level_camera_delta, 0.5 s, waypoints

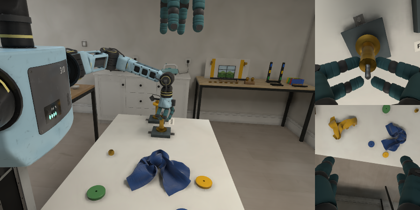R 36 -27 366, 0 100 0, -8 0 100, 112, tips 19 -66 131, 19 66 131, -19 66 131, -19 -66 131. L 51 397 915, 0 100 0, 43 0 90, 19, tips 19 18 109, 19 -17 109, -19 -13 108, -19 13 108. Base. Camera 475, 1 32 95, 100 -3 0

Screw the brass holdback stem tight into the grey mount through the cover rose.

R500500500 L489500491500585500482t500484489i500521483m500515490r500485490
